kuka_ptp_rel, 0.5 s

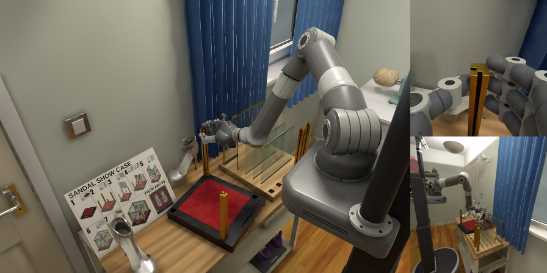R joints 54 71 30 118 129 69 -138, 688 -146 1009, 95 4 -31, 5 -100 3, 16, tips 0 -21 176, 30 18 178, 0 18 178, -30 18 178. Torso joints 963. Base. Camera -90 733 1814, 54 -61 -57, -77 -64 -4

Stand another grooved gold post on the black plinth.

PTP_REL {A1 -0.52, A2 1.25, A3 -0.47, A4 -0.96, A5 -0.43, A6 0.50, A7 -0.22}
GRIP(1.0)
